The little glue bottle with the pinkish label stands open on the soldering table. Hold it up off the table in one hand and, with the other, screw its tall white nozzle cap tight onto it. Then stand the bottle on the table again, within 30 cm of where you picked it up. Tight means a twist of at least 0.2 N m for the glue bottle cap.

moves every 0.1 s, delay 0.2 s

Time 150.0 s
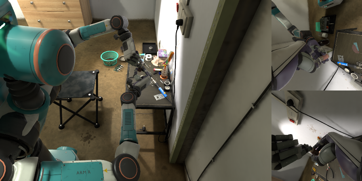C546 R503648432476494597597507524016t515531622i524562623m506562623r492531578l482532570e485648300 L503638434572569502527470592000t515459621i516433623m507467572r492471565l483469558e403622461

Rt501514495i498495499m500496497r500499496l501499497
Rt502520493i498491498m500493496l502499496
Rt502517493i499492498m500491496r500499496
Rt502517494i499491498m499490496r500499496l502500496
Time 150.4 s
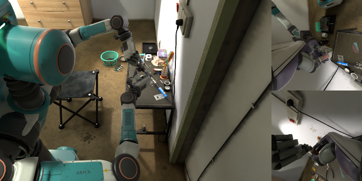C546 R503648432476494597597507524014t515533622i523562623m506562623r492531576l482532568e485648300 L503638434572569502527470592000t515459621i516433623m507467572r492471565l483469558e403622461

Rr500499496l501499496
Rr500499496l501499496
Rr500499496l501499496
Rt502518493r500499496 Lt500496499i500505499
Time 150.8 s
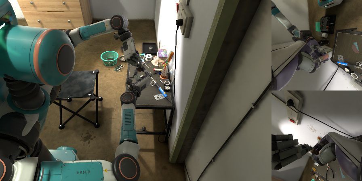C546 R503648432476494597597507524013t515533622i523561623m506561623r492530573l483531564e485648300 L503638434572569502527470592000t515459621i516433623m507467572r492471565l483469558e403622461

Rr500499496l500500498 Lt500499500i500502500r500500499l501500500
Rr500499496l500501498 Lt500501500i500499500r500500501l501500500
Lr499500500l500500501
Lt500501500i500499500r500500499l500500501
